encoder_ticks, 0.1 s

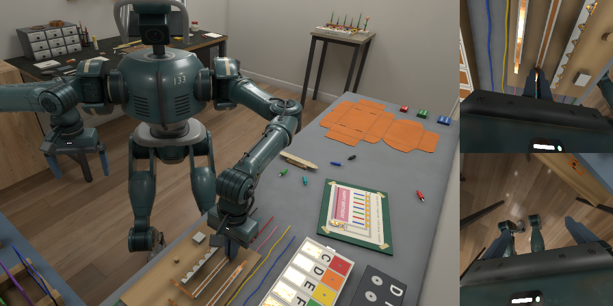R joints 106 55 -88 122 -74 98 -112, 363 -204 132, 0 0 -100, 0 -100 0, 110. L joints 94 25 -98 66 96 -86 -4, 580 165 27, 0 0 -100, -70 -71 0, 6. Torso joints 262. Base. Camera 1031 80 635, -81 13 -57, 14 99 3
3259,2674,1047,3436,1210,3163,777,110,3120,2334,932,2798,3139,1070,2000,6,262,0,0,2048

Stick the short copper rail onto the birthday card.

3256,2675,1045,3438,1206,3160,777,110,3120,2335,932,2799,3139,1071,2000,7,264,0,0,2048
